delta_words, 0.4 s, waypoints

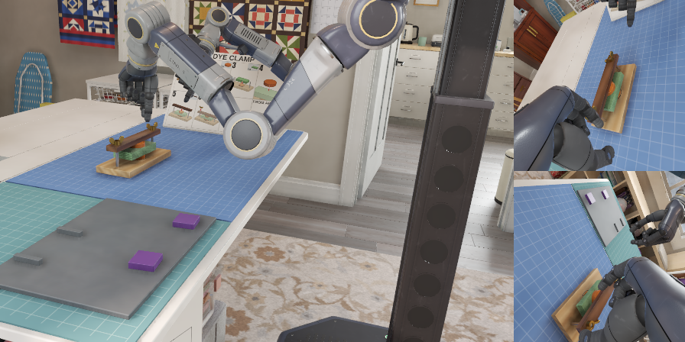R -175 249 1348, -34 94 1, -3 0 -100, 39, tips 15 10 125, 15 84 125, 6 43 74, -10 40 66, -21 39 59. L -241 250 1087, 0 100 0, 39 0 -92, 15, tips 15 -26 124, 15 -68 125, 6 -43 74, -10 -40 66, -21 -39 60. Base. Camera 435, 2 32 95, 100 -6 0

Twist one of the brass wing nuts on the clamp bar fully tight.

done
